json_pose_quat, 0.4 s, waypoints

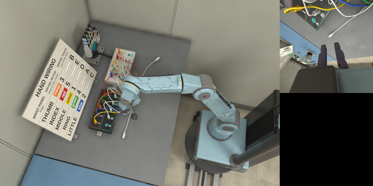R 637 177 145, 17 35 -92, -61 -70 -38, 19. Base. Camera 468 594 1296, 9 -43 -90, -97 -23 1
{"arm": {"position": [0.637, 0.177, 0.145], "rotation": [0.199, -0.921, 0.334, -0.018], "gripper": 0.019}, "base": [0.000, 0.000, 0.000]}

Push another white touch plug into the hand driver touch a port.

{"arm": {"position": [0.632, 0.194, 0.122], "rotation": [0.251, -0.835, 0.475, 0.115]}}
